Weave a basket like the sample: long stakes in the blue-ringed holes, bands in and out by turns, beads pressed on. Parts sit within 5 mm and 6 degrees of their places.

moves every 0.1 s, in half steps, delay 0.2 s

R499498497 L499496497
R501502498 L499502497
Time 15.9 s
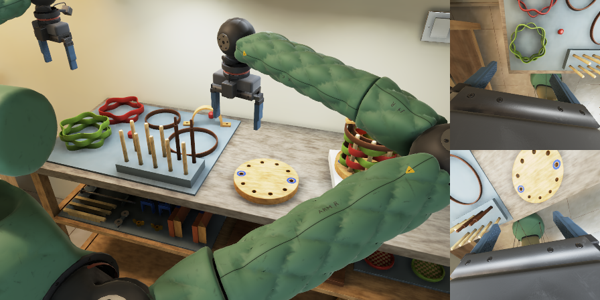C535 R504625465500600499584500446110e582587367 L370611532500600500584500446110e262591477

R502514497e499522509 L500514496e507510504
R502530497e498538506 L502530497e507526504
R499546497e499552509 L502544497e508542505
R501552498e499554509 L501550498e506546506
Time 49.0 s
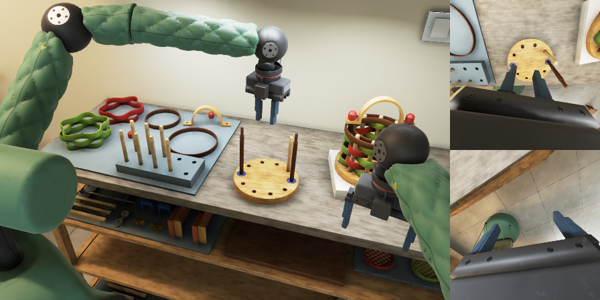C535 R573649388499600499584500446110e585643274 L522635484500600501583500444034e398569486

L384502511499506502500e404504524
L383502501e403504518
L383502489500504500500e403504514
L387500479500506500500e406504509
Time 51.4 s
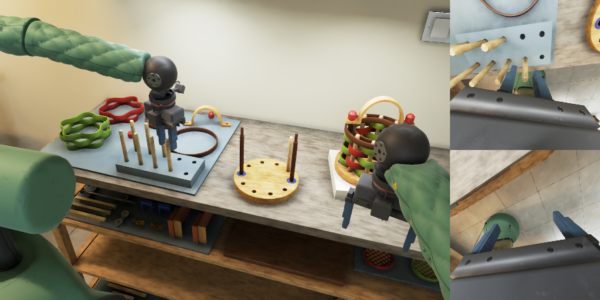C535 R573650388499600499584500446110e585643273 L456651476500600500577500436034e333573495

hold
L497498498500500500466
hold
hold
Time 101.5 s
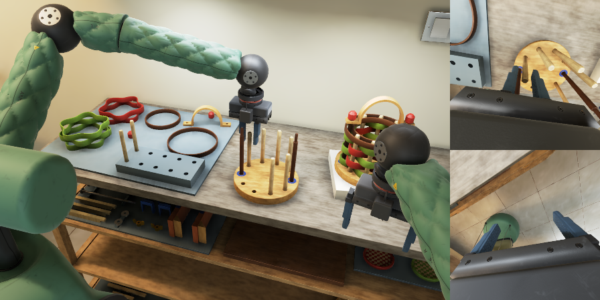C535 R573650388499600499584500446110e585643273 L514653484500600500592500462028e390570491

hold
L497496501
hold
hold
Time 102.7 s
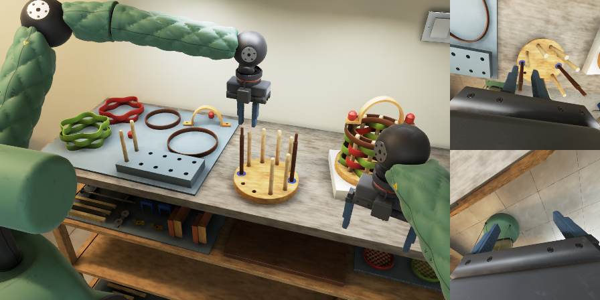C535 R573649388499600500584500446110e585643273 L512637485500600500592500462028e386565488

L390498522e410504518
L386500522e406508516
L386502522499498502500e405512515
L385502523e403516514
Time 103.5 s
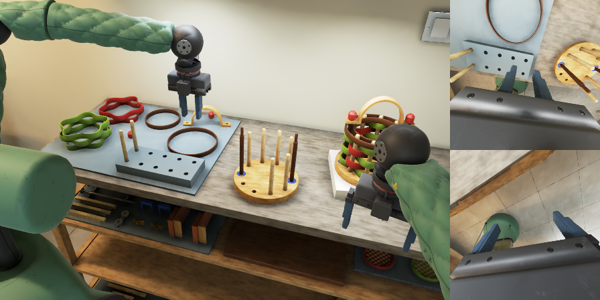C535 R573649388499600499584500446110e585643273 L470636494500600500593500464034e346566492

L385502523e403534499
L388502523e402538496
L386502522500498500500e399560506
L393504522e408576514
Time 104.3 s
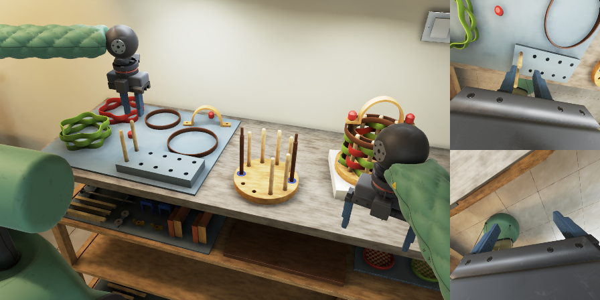C535 R572649388499600499584500446110e585643273 L427639502501600500594499466034e302585492

hold
L498500499
hold
hold
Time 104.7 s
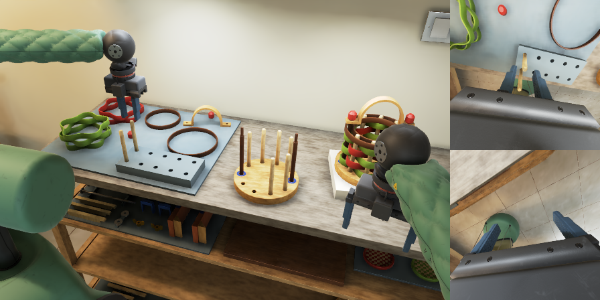C535 R573650388499600499584500446110e585643273 L426641503500600500594500466034e299588492

L497506501
L497518501
L497536501
L497546501e508512510
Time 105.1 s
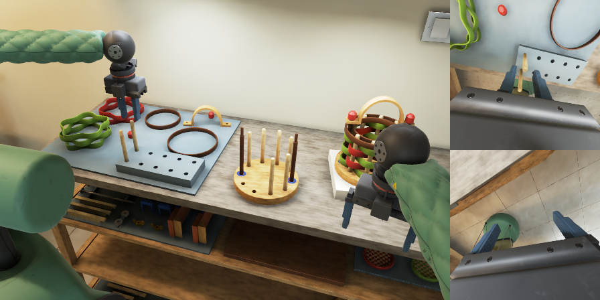C535 R573649388499600499584500446110e585643273 L425642503500600500594500466034e299588492

L497540501
L497526498
L497512498
hold
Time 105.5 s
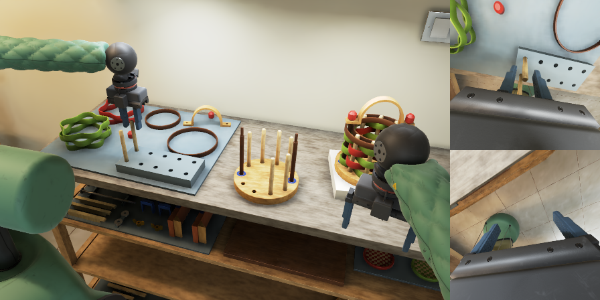C535 R573650388499600499584500446110e585643273 L426651503500600500594500466034e299591494

hold
L497498501500500500466
hold
hold
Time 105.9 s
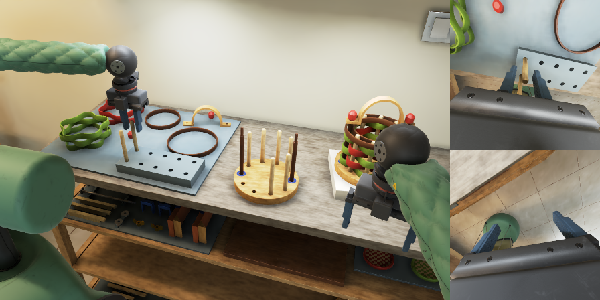C535 R573649388499600499584500446110e585643273 L425652503500600500594500466034e299592494

hold
hold
hold
L498480499
L498460499
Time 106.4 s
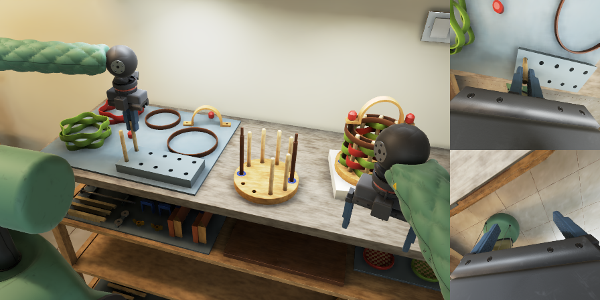C535 R573649388499600499584500446110e585643273 L425652503500600500594500466011e299592494

L498434499
L500420496e513468487
L513424491
L528444482500504500500
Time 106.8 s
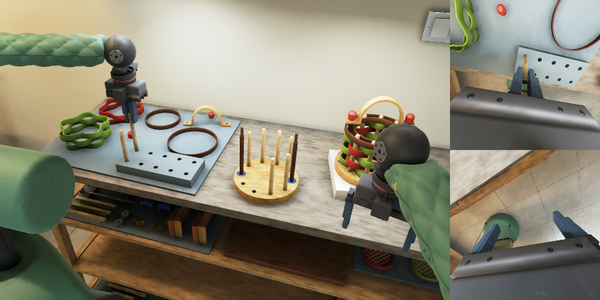C535 R573649388499600499584500446110e585643273 L425643503500600500594500466011e299590493

L554474471500508500500
L577494459500510500500e582460513
L592504450500510500500e599456512
L597506446501512498500e604460512
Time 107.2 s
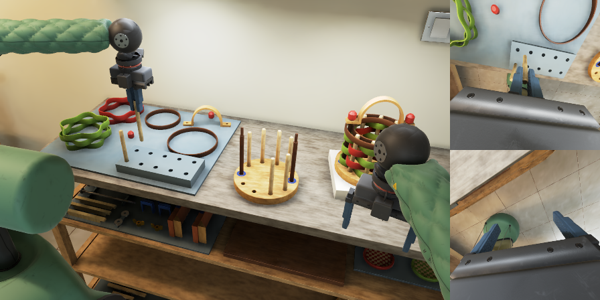C535 R573649388499600499584500446110e585643273 L434633498500600500593500462011e306583492

L601508444501514498500e611466512
L597508446501512498500e612472511
L597508446498512499500e613476509
L598508444498512499500e615478506
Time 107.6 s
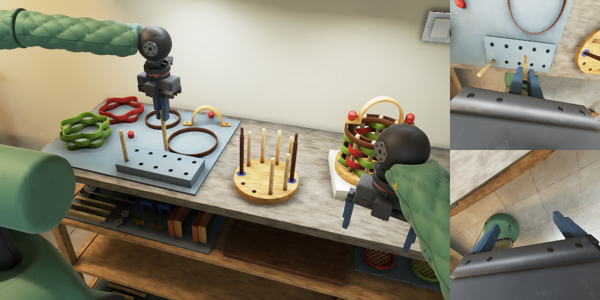C535 R573650388499600499584500446110e585643273 L455635488499600501589501454011e326574493

L601508444498514499500e620482502
L600508445501514498500e620488499
L600508445501512498500e619492496
L601508444499512497500e620494492
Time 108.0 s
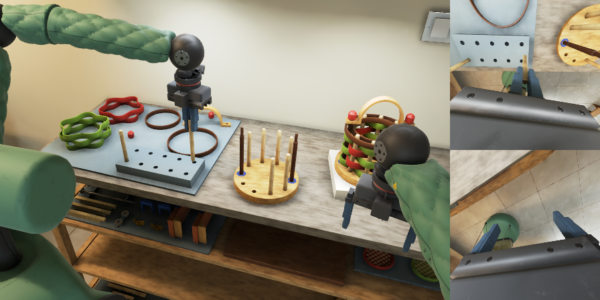C535 R573650388499600499584500446110e585643273 L476637476499600500584501446011e348568493

L597508446498512499500e619500489
L597506446501512498500e619504486
L597508446501512498500e618508483
L596510448501512498500e616510479
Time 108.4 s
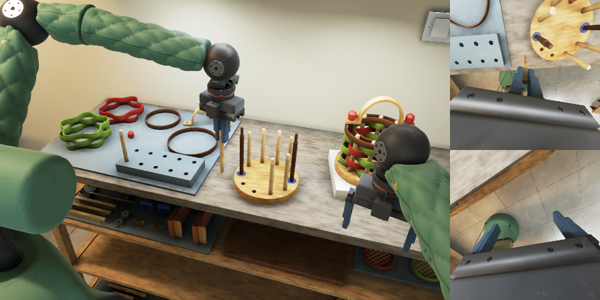C535 R573650388499600499584500446110e585643273 L497639465499600500579501439011e371566491

L571512460498510499500e590514486
L546518473498508499500
L519516489
L505514496
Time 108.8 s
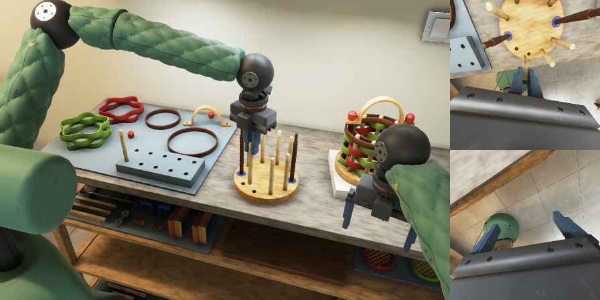C535 R573650388499600499584500446110e585643273 L515643455499600500574501433011e392567487

hold
hold
hold
hold
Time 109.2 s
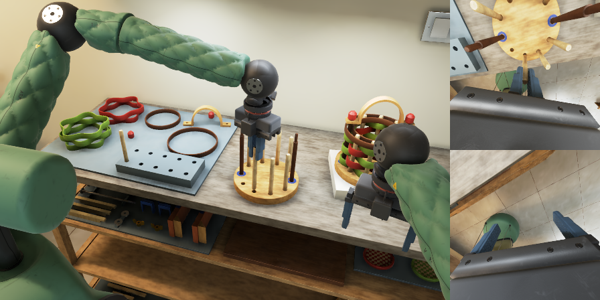C535 R573649388499600499584500446110e585643274 L516645455500600500574500432011e395568487

L497498501
L496502502
L496506502
L497508501
L498508499
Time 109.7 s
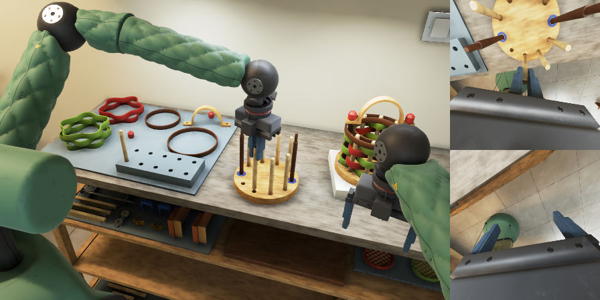C535 R573649388499600499584500446110e585643273 L516646455500600500574500432011e396568487

L498508499
L498508499
L496508500
L496508500
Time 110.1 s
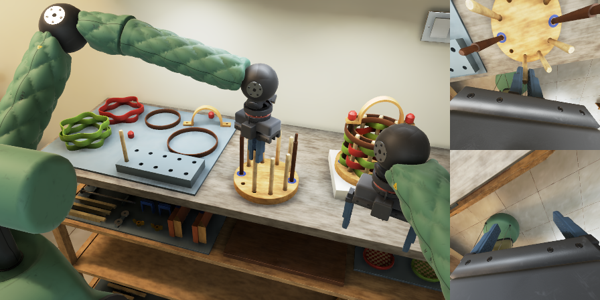C535 R573650388499600499584500446110e585643273 L516648455500600500574500433011e396569488

L496508500
L498508499
L498508499e517504496
L498508499e515504495
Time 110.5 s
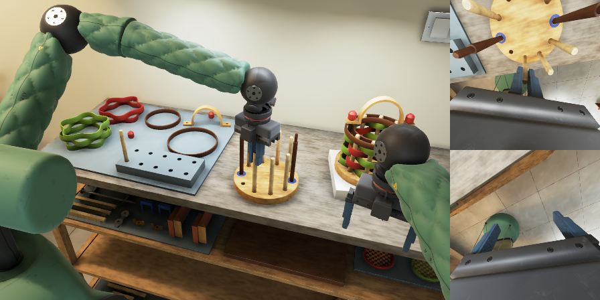C535 R573649388499600499584500446110e585643273 L516650455500600500574500433011e396570489

L497506498e513506499
L496502500501500498517e512510503
hold
L497498501
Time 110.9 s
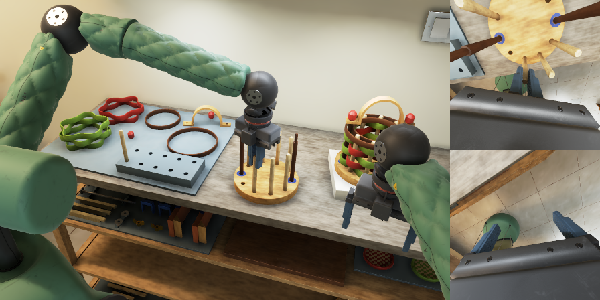C535 R573650388499600499584500446110e585643273 L516652455500600500574500432011e397570488

hold
hold
hold
hold
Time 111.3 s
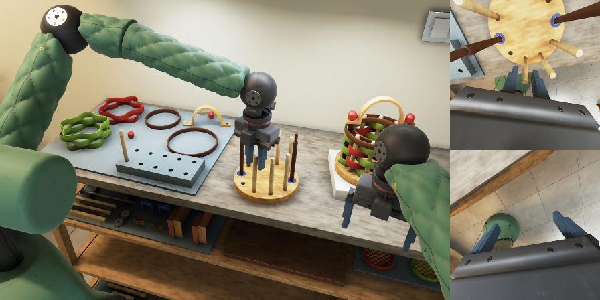C535 R573649388499600499584500446110e585643273 L516653455500600500574500433028e397570488

hold
hold
L497482498
L496462500
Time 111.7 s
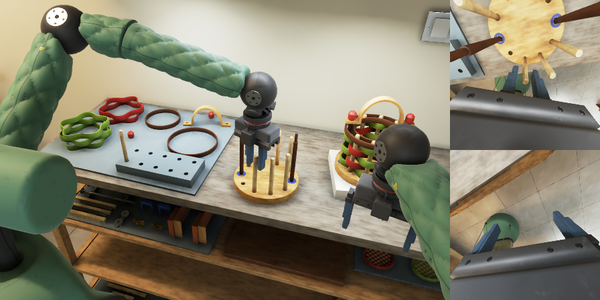C535 R573650388499600499584500446110e585643273 L516653455500600500574500433028e397570488

L496432500e500486488
L493416500e495480485
L480424506500498500500e485482490
L461446513500494500500e471490500
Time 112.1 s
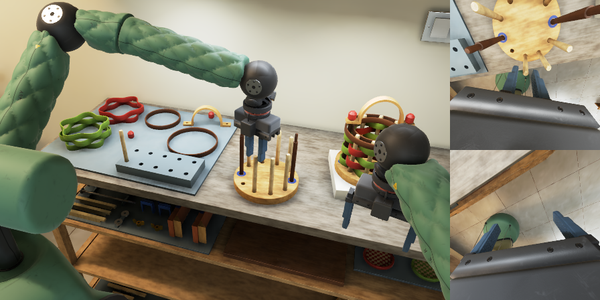C535 R573649388499600499584500446110e585643273 L516644455500600500574500432028e395568487

L434472521500492500500e447496511
L411488531500490500506e426498519
L395498537500488500500e409502522
L391500537500488500500e408506521
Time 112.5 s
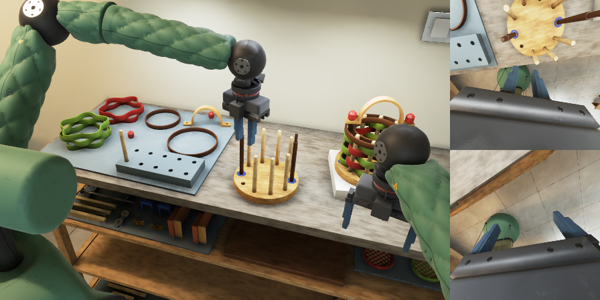C535 R573650388499600499584500446110e585643274 L507634458500600500577500436028e386564486

L388504537499488502500e404510519
L388502537499488502500e401512517
L391502537500486500500e403518514
L390500538500486500500e398520510
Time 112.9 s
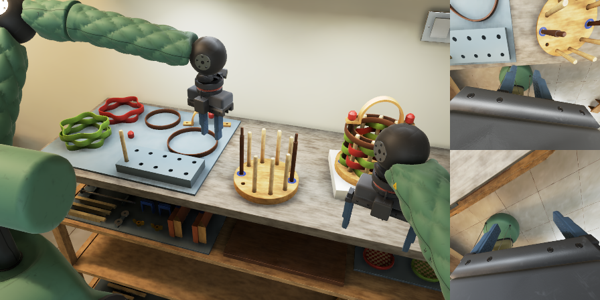C535 R573649388499600499584500446110e585643273 L485635466500600500582500442034e364564490

L391502537500488500500e400524507
L390502538501488503500e400526504
L388502537501488503500e398532503
L391502537500488500500e400536500
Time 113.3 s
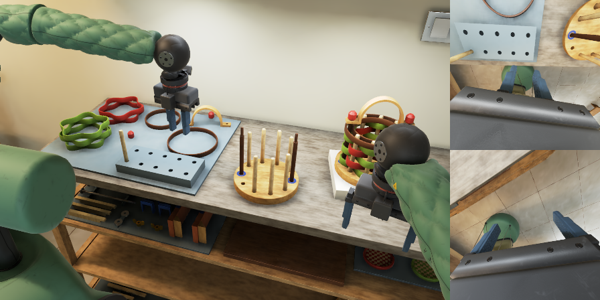C535 R573649388499600499584500446110e585643273 L463636474501600500587500450034e341568492

L393502536500488500500e400540497
L391502537500486500500e399546494
L391502537499486502500e401550491
L399502535499488502500e411550490
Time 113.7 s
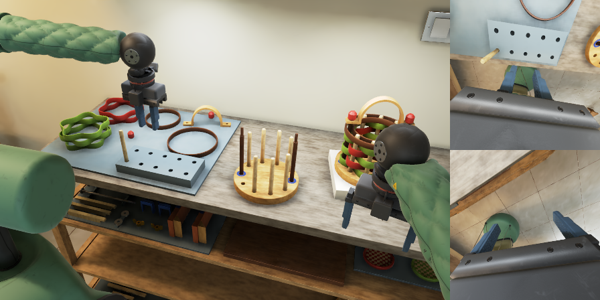C535 R573649388499600499584500446110e585643273 L440637482500600500591500458034e317575491

L421510527502492501500
L449516517502494501500
L474518507
L491512503
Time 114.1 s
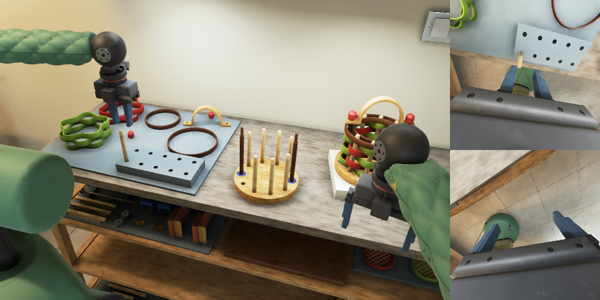C535 R573649388499600499584500446110e585643273 L422639488500600500594500465034e297586489

hold
hold
hold
L497508498
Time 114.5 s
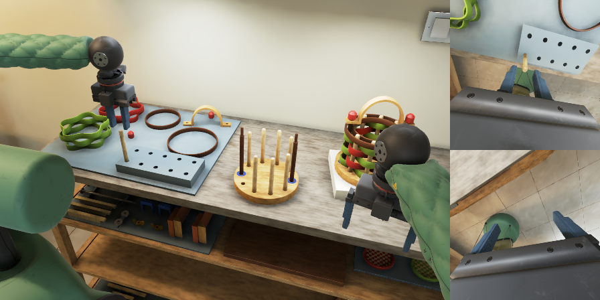C535 R573650388499600499584500446110e585643273 L420641489500600500594500466034e294589489

L497520498
L498536499
L498544499e508510510
L498540499e506508509
L497526498e506506509
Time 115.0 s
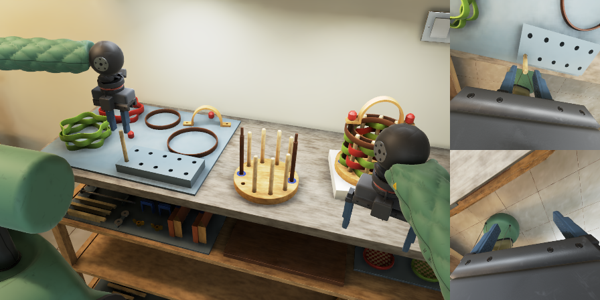C535 R573649388499600499584500446110e585643273 L420646489500600500594500466034e294590490

L497512501e506502506
Le507502504
hold
L497498498500500500466
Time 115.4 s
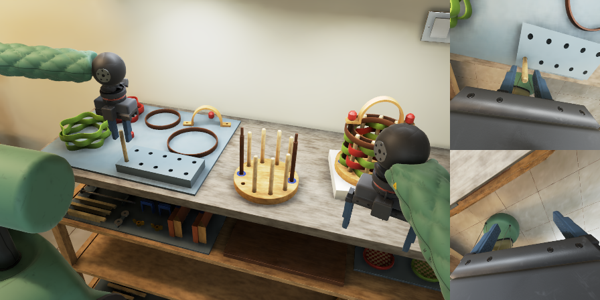C535 R573649388499600499584500446110e585643273 L420652489500600500594500466034e294591491

hold
hold
hold
hold
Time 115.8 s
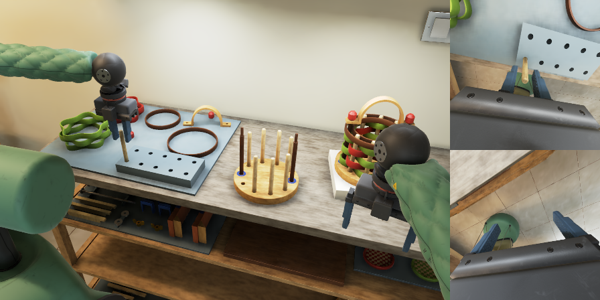C535 R573649388499600499584500446110e585643273 L420652489500600500594500466020e294592491

hold
hold
hold
L498480499
L498460499
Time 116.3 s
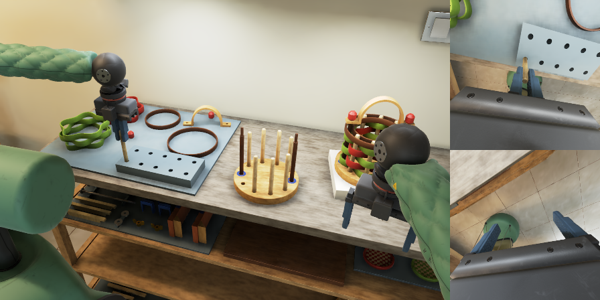C535 R573649388499600499584500446110e585643273 L420652489500600500594500466011e294592491

L498432499e507478490
L501418498e509470487
L512422496e521464490
L528442490e537462498
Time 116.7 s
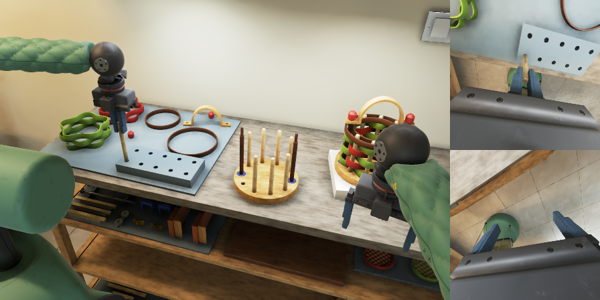C535 R573650388499600499584500446110e585643273 L420642489500600500594500466011e294590490

L556470484e564456508
L585492476500502500500e593450515
L603506469e612450518
L609508468e618454517
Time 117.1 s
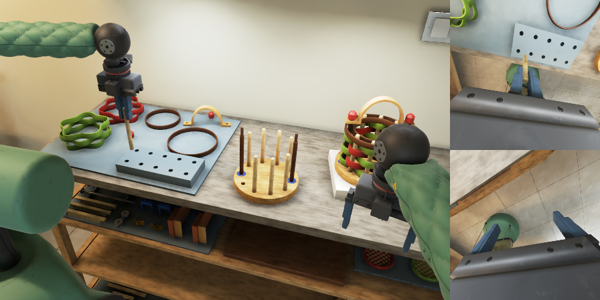C535 R573649388499600499584500446110e585643273 L429633486499600500594501466011e301581488

L610510466e622460514
L610512466499502497500e624464511
L610512466e627472510
L609510468e627476506
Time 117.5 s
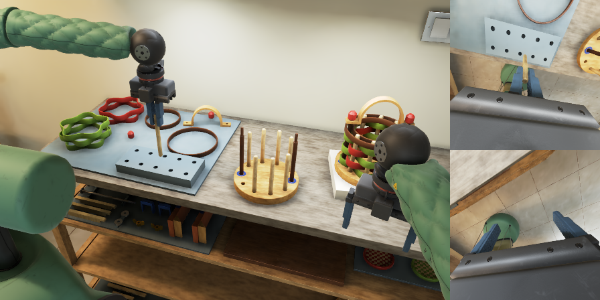C535 R573650388499600499584500446110e585643273 L452635480499600500594501465011e324571490

L612512467501502498500e629482503
L610510466e628486497
L612510467e629492495
L609510468499502497500e626498493
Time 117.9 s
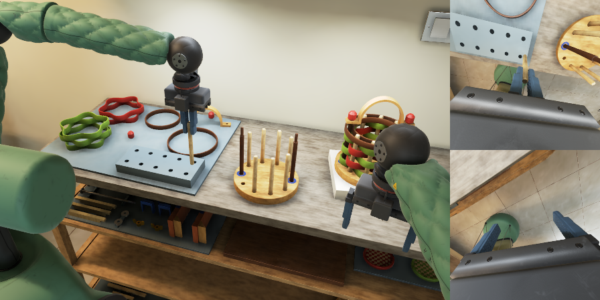C535 R573650388499600499584500446110e585643273 L476638473499600500593501464011e348565491

L609510468e625504490
L602510471500502500500e620506487
L580516476e597512489
L551518483e570514495
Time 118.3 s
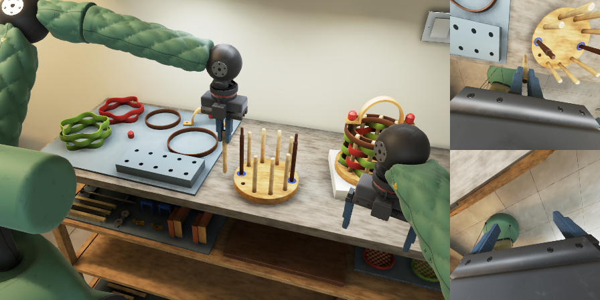C535 R573650388499600499584500446110e585643273 L499640466499600500593501463011e373563489

L522518492e538514503
L506512499e523510505
L497506501
hold
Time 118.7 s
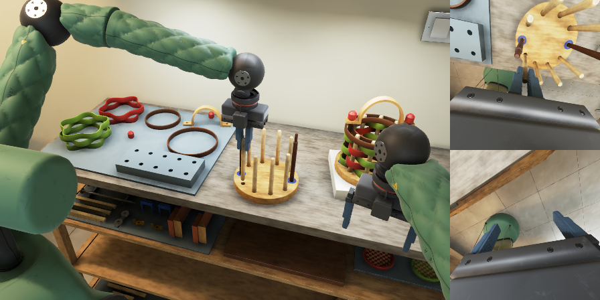C535 R573649388499600499584500446110e585643274 L509645463499600500593501462011e386565487

hold
hold
hold
L497500498
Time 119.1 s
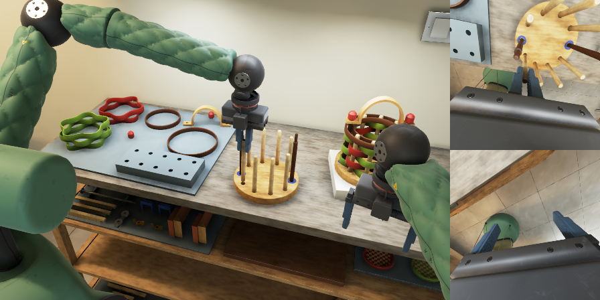C535 R573650388499600499584500446110e585643273 L509645463499600500593501462011e387565487

L498506499
L498508499
L498508499
L498508499
L497508501
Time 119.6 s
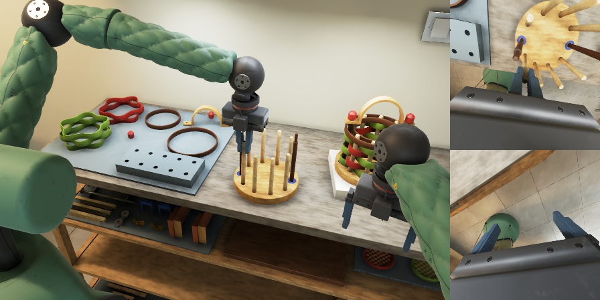C535 R573649388499600499584500446110e585643273 L509647463499600500593501462011e387565487

L496508500
L496508500
L497510498
L498510499
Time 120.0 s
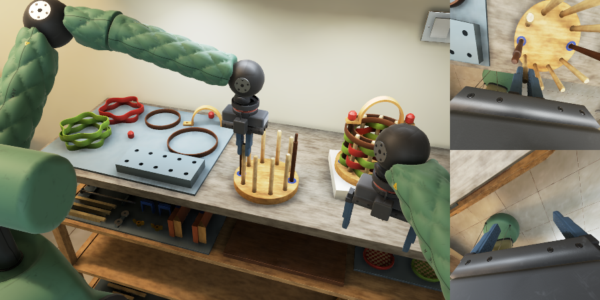C535 R573650388499600499584500446110e585643273 L509649463499600500593501462011e388566488

L498508499
L497506501
L496504500
L496502500501500498517
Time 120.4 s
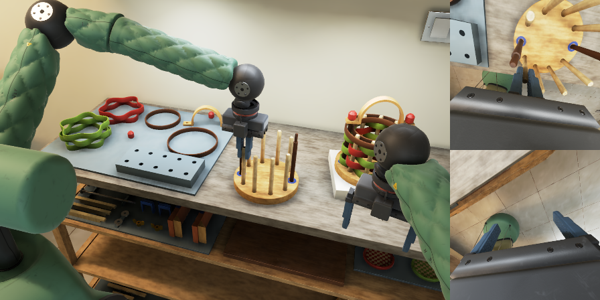C535 R573650388499600499584500446110e585643273 L509651463499600500593501462011e388567488

L498500499
hold
hold
hold
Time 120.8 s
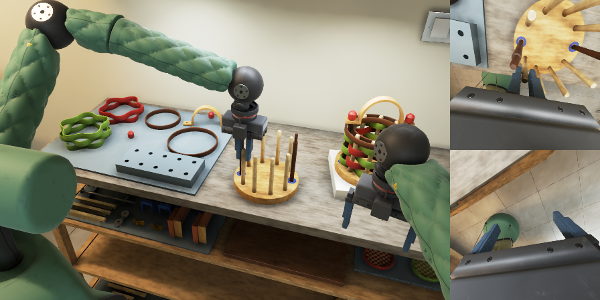C535 R573649388499600499584500446110e585643273 L509652463500600501593500462027e388567489

hold
hold
hold
hold
